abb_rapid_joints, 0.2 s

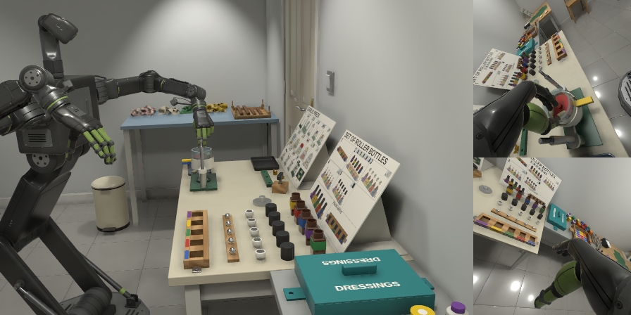R joints 121 99 -93 122 -94 82 -157, 364 -425 312, -1 0 -100, 100 0 -1, 96, tips 15 -12 123, 21 106 124, 4 106 125, -13 107 122, -28 104 102. L joints 93 71 -100 102 114 -53 -41, 456 281 168, 0 -1 -100, -46 89 -1, 17, tips 15 -31 124, 24 -64 125, 6 -63 125, -10 -42 56, -22 -42 51. Torso joints 437. Base. Camera 924 -1377 597, -18 94 -28, 98 18 -3
T_ROB_R: MoveAbsJ [121.2,99.0,-93.4,121.8,-93.8,82.0,-156.8], vmax, fine, tool0;
T_ROB_R: g_MoveTo 96.0;
T_ROB_R: Set_thumb [15.0,-12.0,123.1];
T_ROB_R: Set_index [21.1,105.7,124.2];
T_ROB_R: Set_middle [4.0,106.3,125.3];
T_ROB_R: Set_ring [-12.5,106.7,121.6];
T_ROB_R: Set_little [-28.1,104.4,102.2];
T_ROB_L: MoveAbsJ [93.4,71.4,-100.2,102.1,113.7,-52.5,-41.5], vmax, fine, tool0;
T_ROB_L: g_MoveTo 16.8;
T_ROB_L: Set_thumb [15.0,-31.4,124.3];
T_ROB_L: Set_index [23.9,-63.8,125.5];
T_ROB_L: Set_middle [6.3,-62.7,125.4];
T_ROB_L: Set_ring [-9.8,-41.6,56.3];
T_ROB_L: Set_little [-21.7,-41.6,51.4];
Set_torso [436.6];
Set_base [0.0,0.0,0.0];

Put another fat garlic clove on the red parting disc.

T_ROB_R: Set_thumb [14.9,-12.0,123.1];
T_ROB_L: MoveAbsJ [93.4,71.4,-100.2,102.2,113.7,-52.5,-41.4], vmax, fine, tool0;
T_ROB_L: g_MoveTo 18.9;
T_ROB_L: Set_thumb [15.0,-30.1,124.2];
T_ROB_L: Set_index [23.9,-64.4,125.5];
T_ROB_L: Set_middle [6.4,-63.3,125.4];
T_ROB_L: Set_ring [-9.8,-40.6,60.3];
T_ROB_L: Set_little [-21.7,-40.6,54.4];
Set_base [0.1,0.1,0.0];
